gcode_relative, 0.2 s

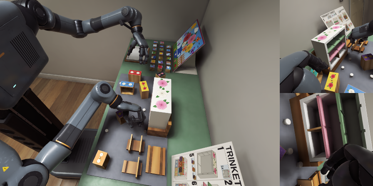R 523 -63 130, 24 -55 -80, 94 33 6, 19, tips 16 29 124, 25 64 125, 6 64 125, -13 40 66. L 501 304 239, -27 -32 -91, -75 66 0, 96, tips 17 11 122, 28 -100 125, 6 -106 125, -13 -40 67. Base. Camera 547 -357 719, -1 64 -77, 100 4 2

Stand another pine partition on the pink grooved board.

T1 G91 G1 X-7.5 Y-17.2 Z-9.7 A4.8 B2.7 C-10.9 S19.1
